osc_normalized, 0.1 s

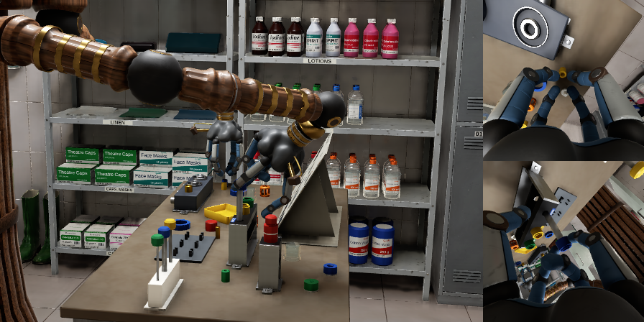R 653 -33 203, -70 22 -68, -67 16 73, 46, tips 0 -91 179, 23 3 182, 0 -26 113, -22 -1 181. L 490 674 69, 0 0 -100, -92 39 0, 28, tips 0 24 179, 24 0 179, 0 -24 178, -24 0 178. Base. Camera 872 -1638 601, -14 97 -21, 99 14 1

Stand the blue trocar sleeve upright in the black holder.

[-0.001, -0.002, 0.003, 0.000, 0.000, 0.000, 0.53, 0.000, 0.000, 0.000, 0.000, 0.000, 0.000, 0.000, 0.000, 0.000, 0.000, 0.000, 0.000, 0.000, 0.000, 0.000, 0.000, 0.000, 0.000, 0.71, 0.000, 0.000, 0.000, 0.000, 0.000, 0.000, 0.000, 0.000, 0.000, 0.000, 0.000, 0.000, 0.000, 0.000, 0.000]
